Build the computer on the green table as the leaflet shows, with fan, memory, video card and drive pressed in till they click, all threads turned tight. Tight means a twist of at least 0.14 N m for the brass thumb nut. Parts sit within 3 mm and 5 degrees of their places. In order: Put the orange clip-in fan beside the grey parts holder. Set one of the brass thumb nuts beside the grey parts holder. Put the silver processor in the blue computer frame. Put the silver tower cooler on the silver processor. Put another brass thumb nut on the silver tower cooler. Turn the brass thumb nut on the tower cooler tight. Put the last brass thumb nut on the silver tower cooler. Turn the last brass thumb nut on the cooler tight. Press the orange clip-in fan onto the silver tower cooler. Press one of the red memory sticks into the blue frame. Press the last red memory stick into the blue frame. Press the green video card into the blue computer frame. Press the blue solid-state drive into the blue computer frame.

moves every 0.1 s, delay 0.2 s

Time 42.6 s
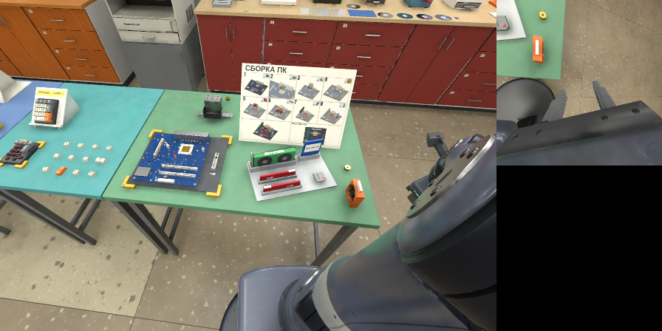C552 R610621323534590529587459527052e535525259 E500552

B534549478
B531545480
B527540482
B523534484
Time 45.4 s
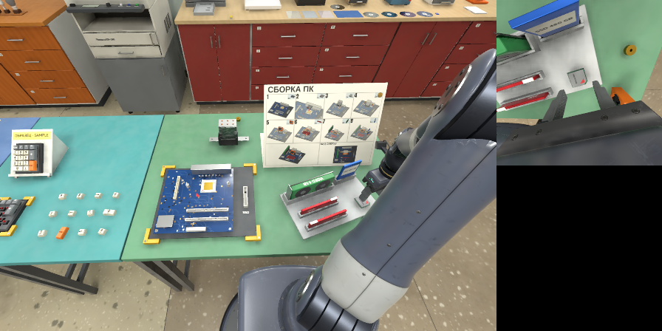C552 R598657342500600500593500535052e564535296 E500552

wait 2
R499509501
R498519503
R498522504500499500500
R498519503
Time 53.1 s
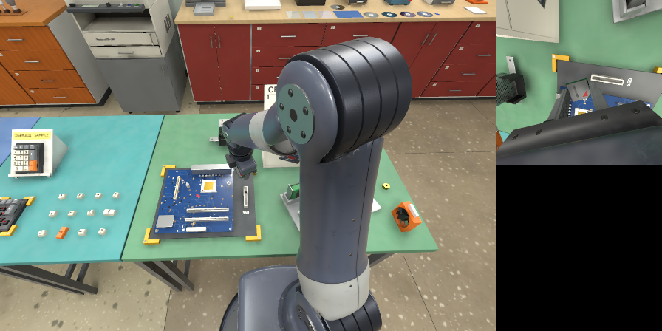C552 R494652362501598519539517410039e523533297 E500552

R458509496492516502500
R460508496492515502500
R466507497494513502500
R475507498495510501500
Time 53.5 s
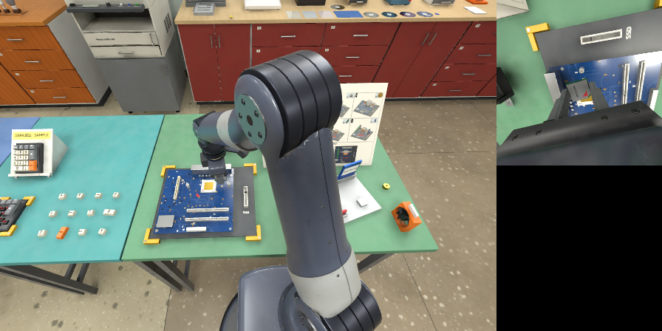C552 R475656360501600506515506401039e512540304 E500552

R486509498
R496511499
R501507499500501500500
hold
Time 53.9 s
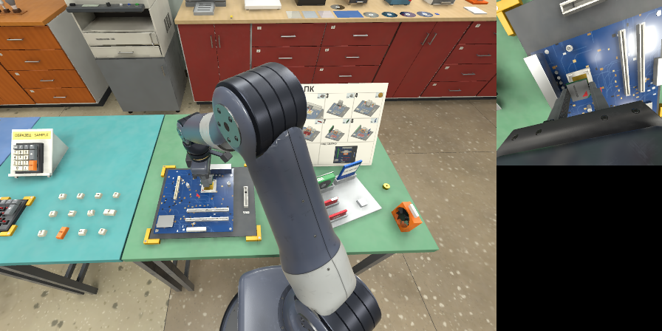C552 R465660359500600500503500400039e505545308 E500552

hold
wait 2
R502499500
hold
hold
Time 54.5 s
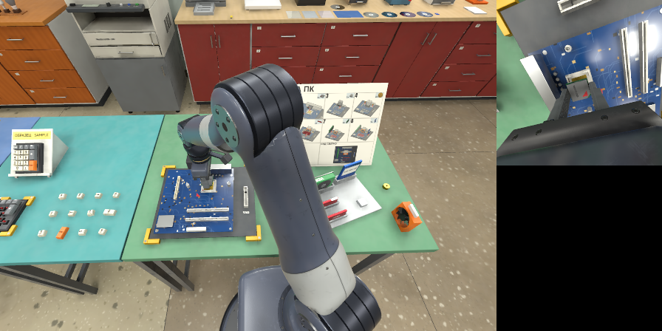C552 R466662359501600500503500400039e504546309 E500552

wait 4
R502503498
R502507497500499500500
R502508496
R501507497501499500500
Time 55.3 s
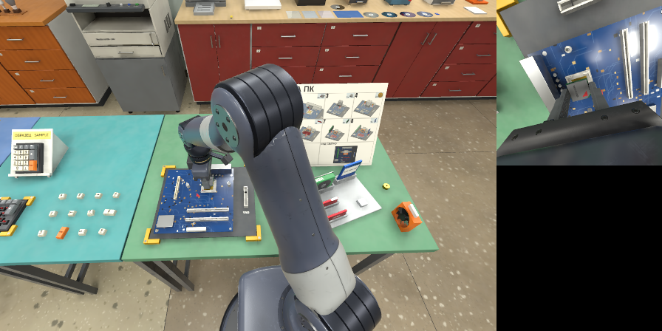C552 R466663359501600500503500400039e504546309 E500552

R501506498
R501504499
R501502500
R501502500
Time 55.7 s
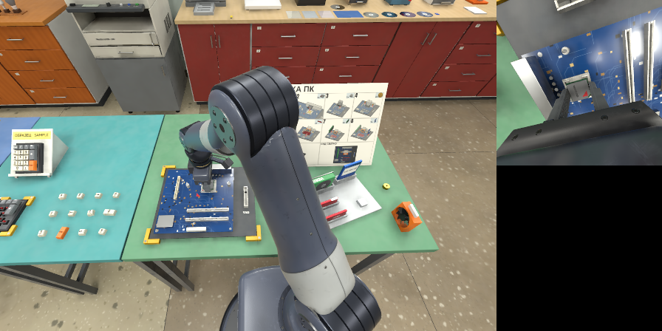C552 R466666358501600500504500400039e503548310 E500552

R501502499
R501502499
hold
hold
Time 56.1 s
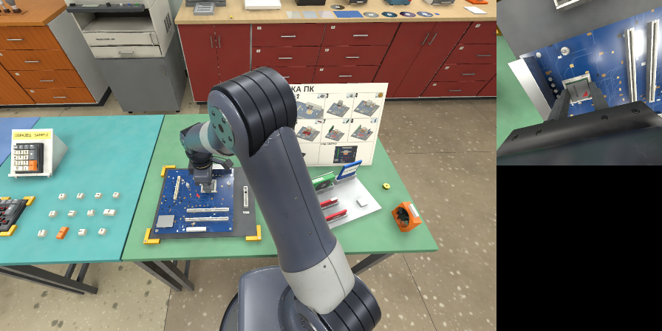C552 R466667358501600500504500400039e503548311 E500552

R501500499500500500510
R501500499500500500508
hold
hold
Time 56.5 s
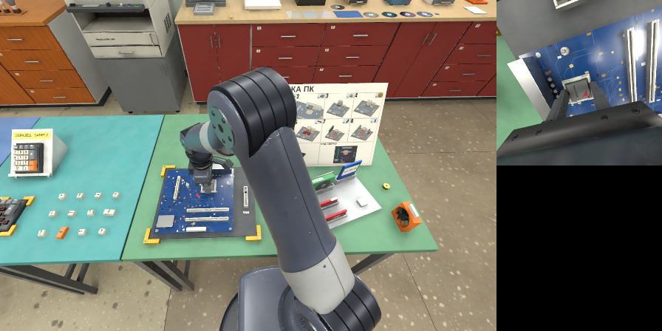C552 R466668358501600500504500400047e502548311 E500552

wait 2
R501489500
R501479501501499501539
R503476507503495502500
R504480514506490503500
R504485519508487503500
